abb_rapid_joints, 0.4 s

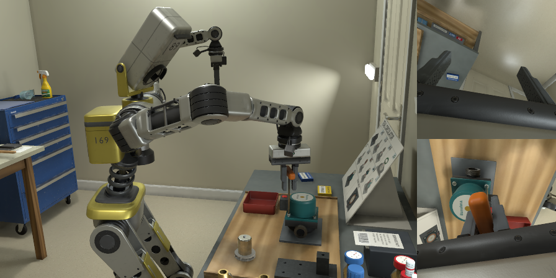R joints 116 36 -124 86 -68 74 129, 503 -214 172, 0 0 -100, -100 -4 0, 17. L joints 12 132 -1 93 133 -99 2, 311 448 404, 0 0 -100, 0 100 0, 110. Torso joints 400. Base. Camera 288 -1325 615, -1 97 -25, 100 0 -4
T_ROB_R: MoveAbsJ [115.6,36.0,-124.0,86.4,-67.5,74.3,129.0], vmax, fine, tool0;
T_ROB_R: g_MoveTo 17.2;
T_ROB_L: MoveAbsJ [11.8,132.2,-0.6,93.2,132.6,-99.2,2.1], vmax, fine, tool0;
T_ROB_L: g_MoveTo 110.0;
Set_torso [400.0];
Set_base [0.0,0.0,0.0];

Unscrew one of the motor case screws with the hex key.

T_ROB_R: MoveAbsJ [115.4,35.9,-124.5,86.4,-67.5,73.7,133.0], vmax, fine, tool0;
T_ROB_R: g_MoveTo 0.0;
T_ROB_L: MoveAbsJ [11.7,132.2,-0.6,93.1,132.6,-99.2,2.0], vmax, fine, tool0;
Set_base [-0.1,0.0,0.0];
